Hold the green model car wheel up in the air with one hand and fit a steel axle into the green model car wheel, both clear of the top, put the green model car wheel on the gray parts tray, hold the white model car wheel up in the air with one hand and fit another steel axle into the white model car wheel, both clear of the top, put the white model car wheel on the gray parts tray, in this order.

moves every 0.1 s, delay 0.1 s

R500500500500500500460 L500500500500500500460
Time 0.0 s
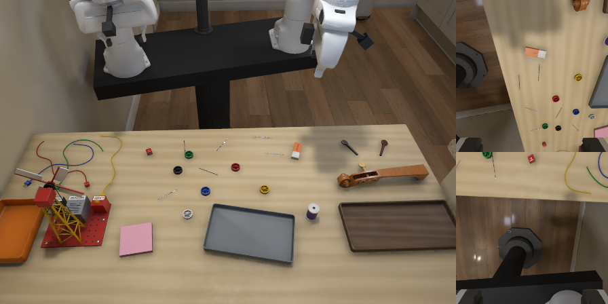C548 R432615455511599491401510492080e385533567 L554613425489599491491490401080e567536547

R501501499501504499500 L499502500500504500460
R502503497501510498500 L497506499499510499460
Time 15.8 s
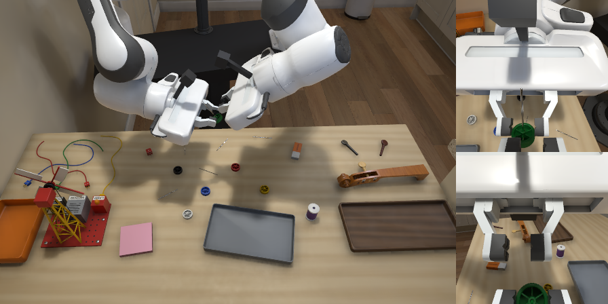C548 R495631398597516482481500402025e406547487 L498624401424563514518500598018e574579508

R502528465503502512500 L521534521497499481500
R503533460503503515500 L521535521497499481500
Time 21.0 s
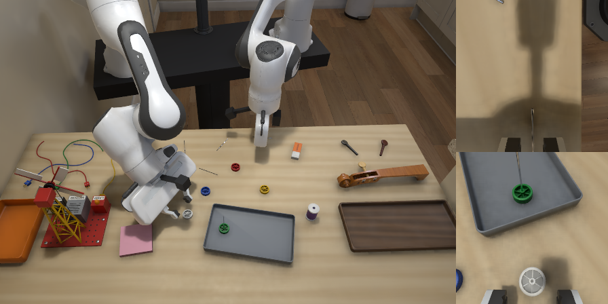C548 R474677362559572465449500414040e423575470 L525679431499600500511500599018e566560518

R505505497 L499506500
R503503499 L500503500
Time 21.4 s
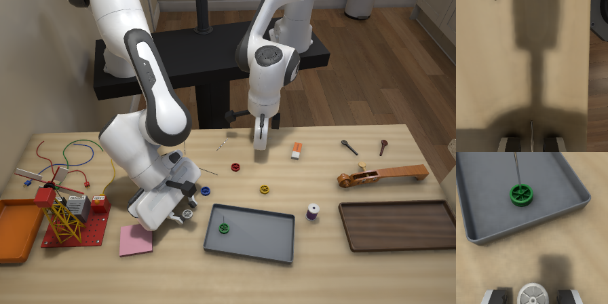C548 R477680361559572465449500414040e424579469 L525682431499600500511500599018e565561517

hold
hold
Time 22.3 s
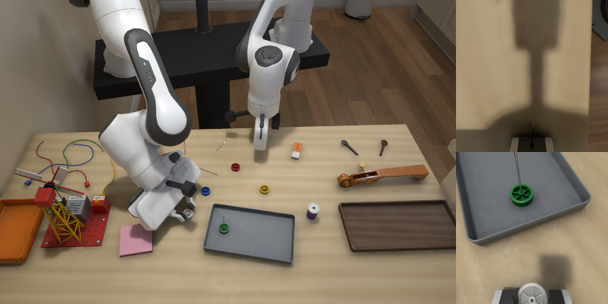C548 R477680361560572465449500414025e424579469 L525682431499600500511500599001e565561517

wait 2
R500496500 L500496500
R500490501 L500490500
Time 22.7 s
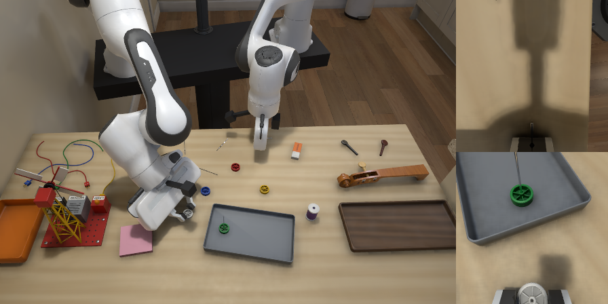C548 R477680361559573465449500414025e424579469 L525682431499600500511500599001e565561517

R504481505500498498500 L499480498500499503500
R510477510500495496500 L498471495499498506500
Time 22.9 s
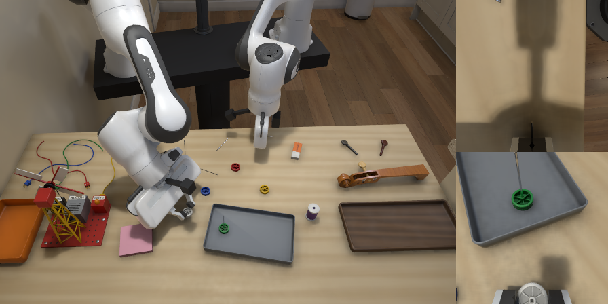C548 R477677362560572465450500414025e424577469 L525679431499600500511500599001e565560518

R518474517499491493500 L498465490499497511500
R525473524499487490500 L497461486499496515500
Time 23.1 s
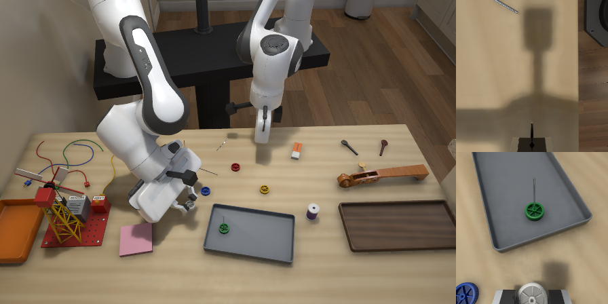C548 R479671364564570468454502411025e423573471 L525672430493600499509502600001e567558520

R527473527499486488500 L498459484499495517500
R528473529499485487500 L496458484499495519500
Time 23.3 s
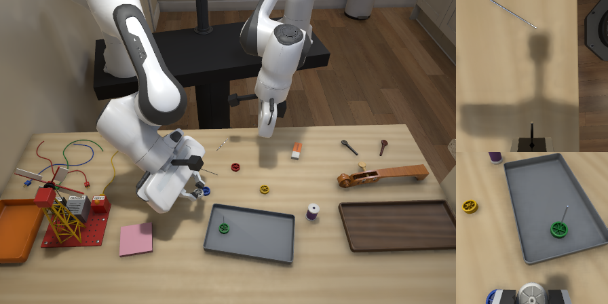C548 R485665370573564474463504407025e420569472 L524663426482598497505504600001e571555522

R528472529499485486500 L496459483500495519500
R528473529498486486500 L497459483500494519500
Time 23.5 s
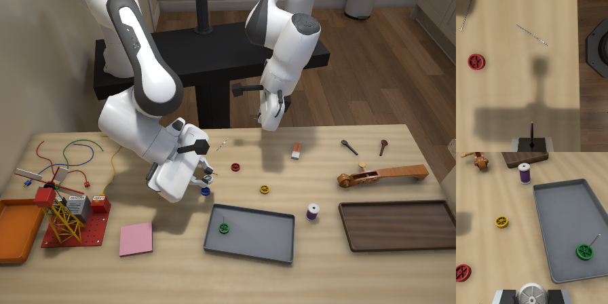C548 R491659377581556482474506404025e418565474 L523654423468595495501506600001e576553524

R528473529498486486500 L497458483500495519500
R529472530498486486500 L497457483500495519500
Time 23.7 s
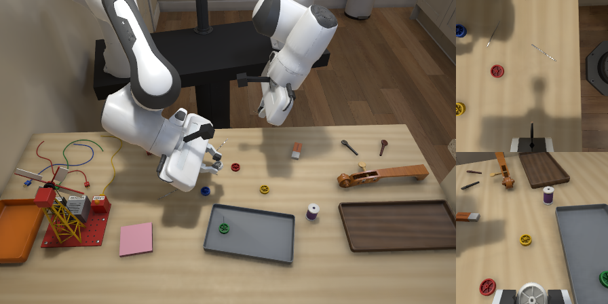C548 R497654383588547489485507401025e416562475 L523645419456590493495506600001e580552525

R528473529498487486500 L497458483501495520500
R528473529497488485500 L496458484501496520500
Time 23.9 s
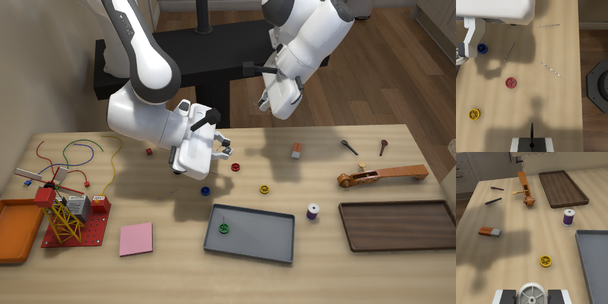C548 R503647390593538498495506400025e415560477 L522636416444583491491505599001e583552526

R527474528497488485500 L497460484501496519500
R525475526497489486500 L495465485502497517500
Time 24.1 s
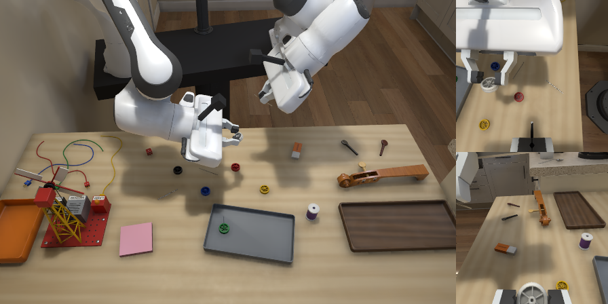C548 R509642397596528505505504400025e414558478 L521627412434574489487504599001e587553526

R518480519498491489500 L492477488501498513500
R511488512499494493500 L489492491501498509500
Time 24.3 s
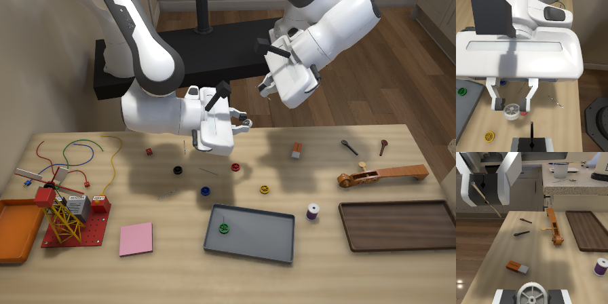C548 R514636402597518512512501401025e413558478 L520619409426566488485501599001e589554526

R504495505 L488501495500499505500
L491504498
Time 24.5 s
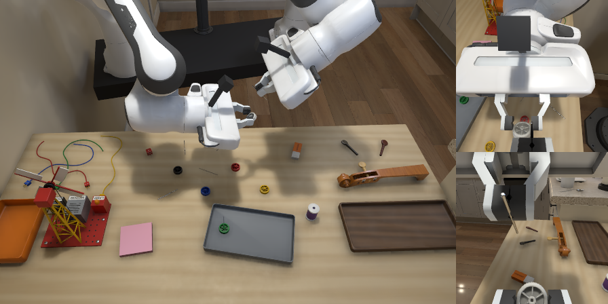C548 R516634404598515516516500401025e413558478 L518619407423562487484500599001e590556524

R500500500500500499500 L496503500
L499502500
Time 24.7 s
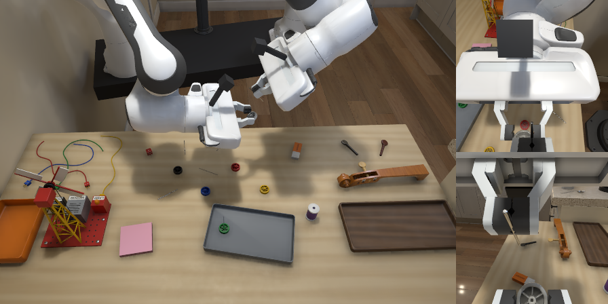C548 R516634405598514516516500401025e413558478 L516620407422562487484500599001e590557523

hold
hold
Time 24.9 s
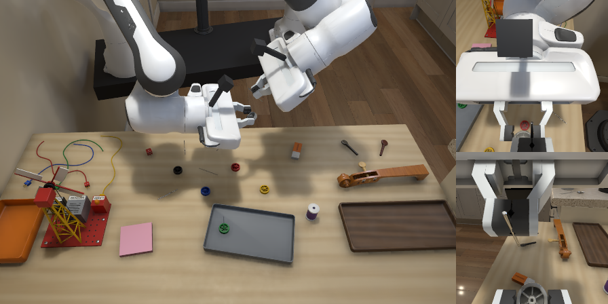C548 R516634404598514516516500401025e413558478 L516620407422562487484500599001e590557523

L497502499
L494505497
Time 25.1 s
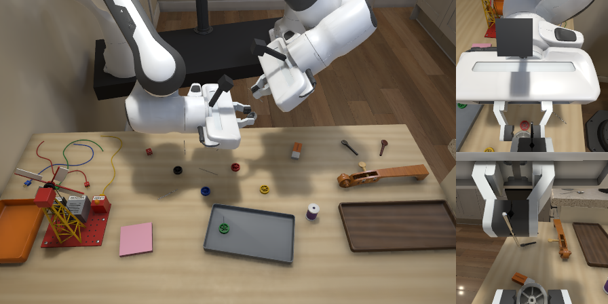C548 R516634404598514516516500401025e413558478 L516620407422562487484500599001e590557523

L489510494
L486512493
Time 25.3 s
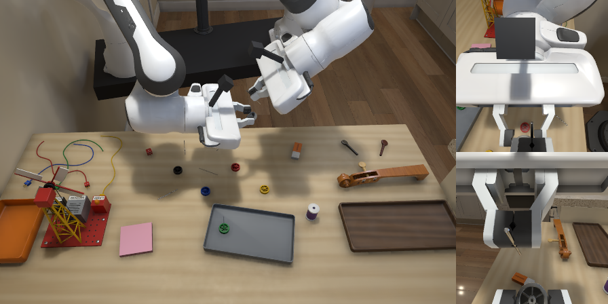C548 R516634404598514516516500401025e413558478 L514621406422562487484500599001e590558522

L485512493
L488509494
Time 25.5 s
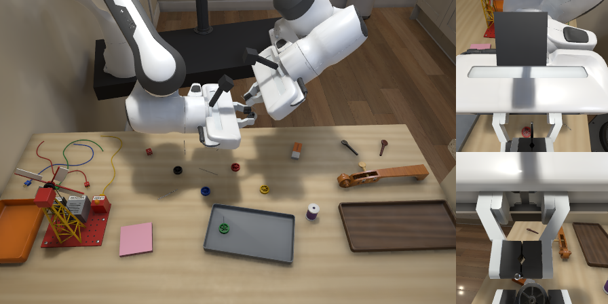C548 R516634404598514516516500401025e413558478 L511624405422562488484500599001e588561520

L493506496
L497503498
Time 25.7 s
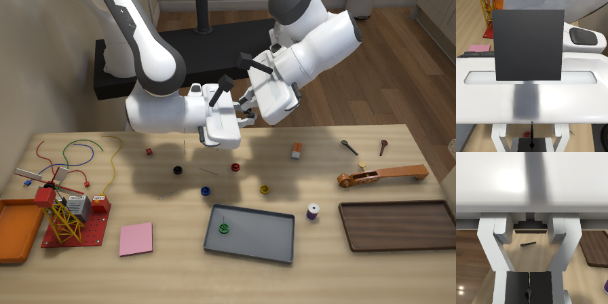C548 R516634404598514516516500401025e413558478 L509626403422562488484500599001e587563518

hold
R500500500
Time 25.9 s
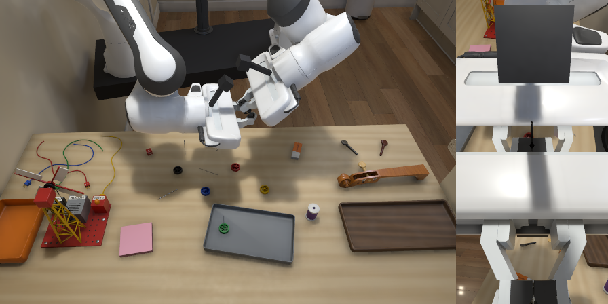C548 R516634404598514516516500401025e413558478 L508626403422562487484500599001e586564517

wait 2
L501501500
hold
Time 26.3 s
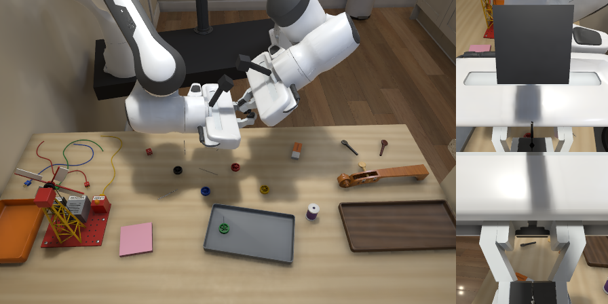C548 R516634404598514516516500401025e413558478 L508626403422562487484500599001e586564517

L502502501
hold
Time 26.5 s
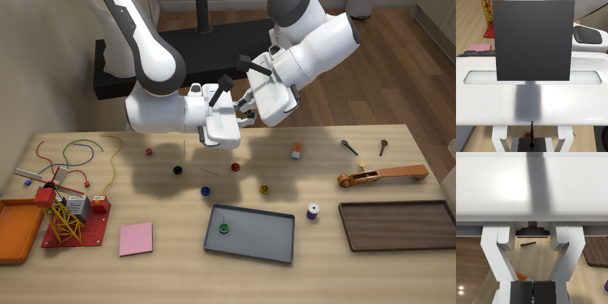C548 R516634404598514516516500401025e413558478 L508627403422562487484500599001e586564517

L501501500
L501502500
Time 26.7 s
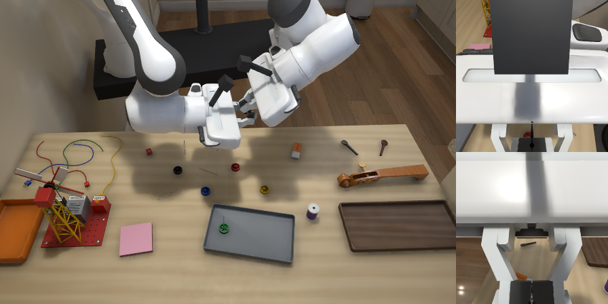C548 R516634405598514516516500401025e413558478 L509627403422562487484500599001e587564517

L502503500
L503503500
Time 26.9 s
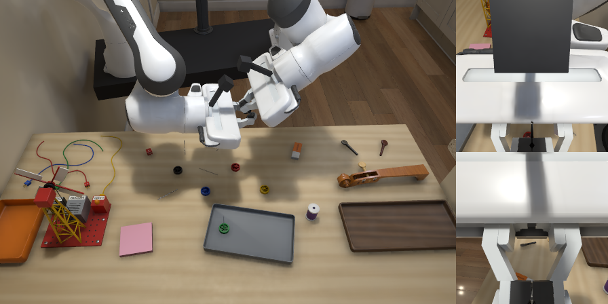C548 R516634404598514516516500401025e413558478 L509627403422562487484500599001e587564517

hold
hold
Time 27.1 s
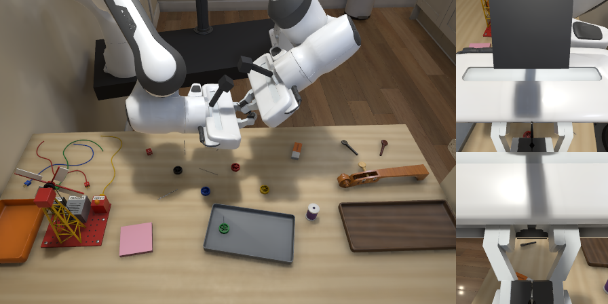C548 R516634405598514516516500401025e413558478 L509628403422562487484500599001e587564517

hold
L502503500
L503504501
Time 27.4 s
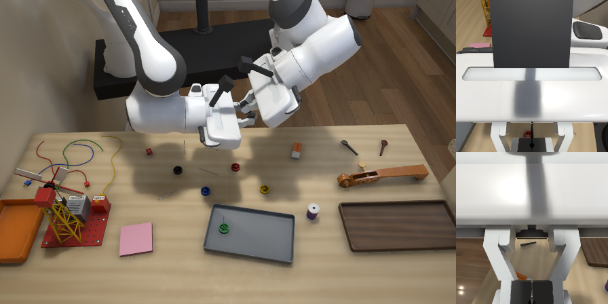C548 R516634405598514516516500401025e413558478 L509628403422561487484500599001e587564517

L504505501
L504506500
